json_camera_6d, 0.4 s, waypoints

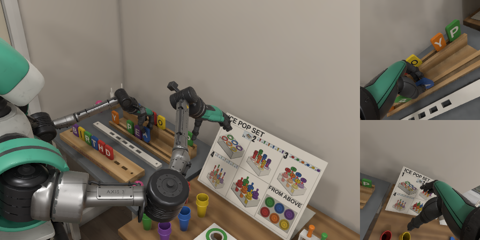R 97 37 1212, 2 74 67, 86 -35 36, 96, tips 15 -12 123, 21 106 124, 4 106 125, -13 107 122, -28 104 102. L -151 43 1592, -3 84 54, -70 37 -62, 7, tips 15 -34 124, 24 -56 125, 6 -57 125, -9 -40 60, -21 -39 55. Base. Camera 993, 2 -84 -54
{"right": {"position": [0.097, 0.037, 1.212], "rotation": [-0.503, -0.569, 0.650, 0.864, -0.352, 0.361], "gripper": 0.096, "thumb": [0.015, -0.012, 0.123], "index": [0.021, 0.106, 0.124], "middle": [0.004, 0.106, 0.125], "ring": [-0.013, 0.107, 0.122], "little": [-0.028, 0.104, 0.102]}, "left": {"position": [-0.151, 0.043, 1.592], "rotation": [0.718, 0.394, -0.574, -0.696, 0.367, -0.618], "gripper": 0.007, "thumb": [0.015, -0.034, 0.124], "index": [0.024, -0.056, 0.125], "middle": [0.006, -0.057, 0.125], "ring": [-0.009, -0.040, 0.060], "little": [-0.021, -0.039, 0.055]}, "base": [0.000, 0.000, 0.000]}

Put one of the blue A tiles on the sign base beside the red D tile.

{"right": {"position": [0.097, 0.037, 1.211], "rotation": [-0.503, -0.569, 0.650, 0.864, -0.352, 0.361], "gripper": 0.096, "thumb": [0.015, -0.012, 0.123], "index": [0.021, 0.106, 0.124], "middle": [0.004, 0.106, 0.125], "ring": [-0.013, 0.107, 0.122], "little": [-0.028, 0.104, 0.102]}, "left": {"position": [-0.184, 0.053, 1.524], "rotation": [0.731, 0.382, -0.566, -0.682, 0.369, -0.631], "gripper": 0.000, "thumb": [0.017, -0.048, 0.119], "index": [0.023, -0.049, 0.122], "middle": [0.006, -0.050, 0.122], "ring": [-0.010, -0.041, 0.057], "little": [-0.021, -0.041, 0.052]}, "base": [0.000, 0.000, 0.000]}
